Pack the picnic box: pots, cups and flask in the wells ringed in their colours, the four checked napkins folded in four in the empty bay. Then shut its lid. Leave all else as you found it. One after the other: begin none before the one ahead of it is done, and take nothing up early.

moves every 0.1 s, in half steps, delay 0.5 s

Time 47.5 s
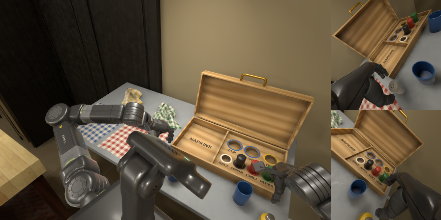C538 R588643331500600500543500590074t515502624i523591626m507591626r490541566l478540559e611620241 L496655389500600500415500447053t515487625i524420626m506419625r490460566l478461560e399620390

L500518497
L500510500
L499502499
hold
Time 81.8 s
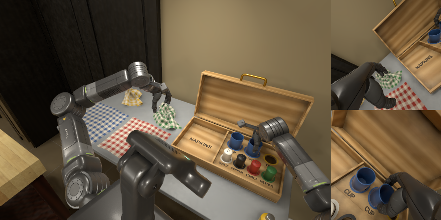C538 R600661391501600500540499592049t515514625i524578625m507578625r490543556l478542551e604625291 L495627421500600500439500421072t515497624i524410625m507410625r490459566l478460559e407608392

Rt500499500i500501500m500501500
Rt500499500i500502500m500502500
Rt500499500i500503500m500503500
Rt500498500i500503500m500503500
Rt500493500i500508500m500508500r500499502l501498502
Rt500492500i500509500m500509500r500498506l500499502
Rr500499505l501498505
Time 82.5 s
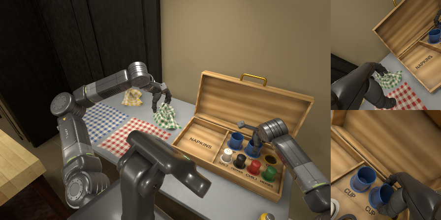C538 R600662391501600500540499592052t515512625i524578625m507579625r490543556l478542551e604625291 L495627421500600500439500421072t515497624i524410625m507410625r490459566l478460559e407608392

Rr500499503l500500504
Rr500500502l500499502
Rr500500502l500500502
Rr500500502
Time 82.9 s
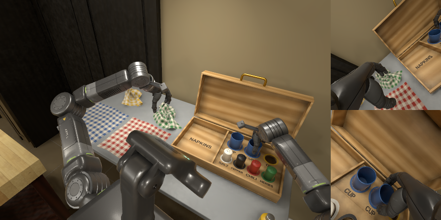C538 R600662391501600500540499592059t515509625i524583625m507583625r490543557l478541552e604625291 L495627421500600500439500421072t515497624i524410625m507410625r490459566l478460559e407608392

Rr500500502
Rr500500502l500500502
hold
hold
